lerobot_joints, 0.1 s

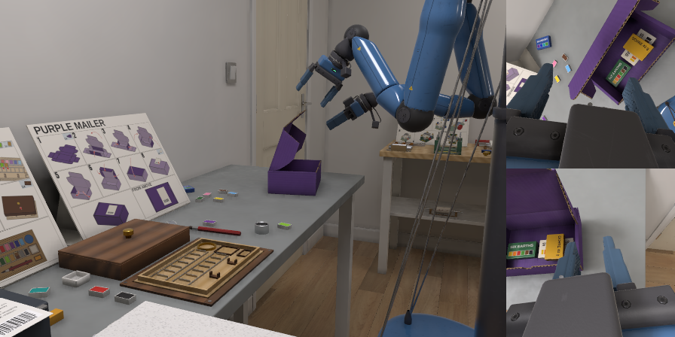R joints -14 -24 130 -2 -49 -3, 457 -128 204, 81 17 -56, 26 -96 8, 32. L joints -32 6 135 -20 -106 -39, 475 56 315, 62 0 -79, -68 -50 -53, 90. Torso joints 762. Base. Camera 21 1516 361, 41 -89 -19, -91 -41 0
{"right_j1.pos": -14.1, "right_j2.pos": -24.0, "right_j3.pos": 129.5, "right_j4.pos": -2.3, "right_j5.pos": -49.5, "right_j6.pos": -2.8, "right_grip.pos": 34, "left_j1.pos": -31.9, "left_j2.pos": 5.8, "left_j3.pos": 134.9, "left_j4.pos": -19.9, "left_j5.pos": -106.2, "left_j6.pos": -39.4, "left_grip.pos": 95, "t1.pos": 761.5, "forward.pos": 0.0, "left.pos": 0.0, "turn_left.pos": 0.0}

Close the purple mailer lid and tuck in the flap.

{"right_j1.pos": -13.0, "right_j2.pos": -23.7, "right_j3.pos": 129.1, "right_j4.pos": -0.9, "right_j5.pos": -49.4, "right_j6.pos": -4.2, "right_grip.pos": 34, "left_j1.pos": -32.3, "left_j2.pos": 6.3, "left_j3.pos": 134.1, "left_j4.pos": -20.2, "left_j5.pos": -106.2, "left_j6.pos": -39.2, "left_grip.pos": 95, "t1.pos": 761.5, "forward.pos": 5.2, "left.pos": -9.9, "turn_left.pos": 1.9}
